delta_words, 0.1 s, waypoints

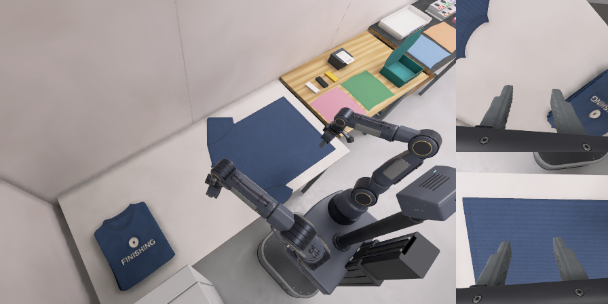R 557 1141 671, 0 100 0, -75 0 -66, 50. L -22 1034 365, -17 98 5, -33 -1 -94, 45. Base. Camera 1355, 4 88 47, 100 -4 0

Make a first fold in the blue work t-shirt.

R right 9 down 10 away 4 ccw 2 close 5 L right 21 down 16 away 3 ccw 1
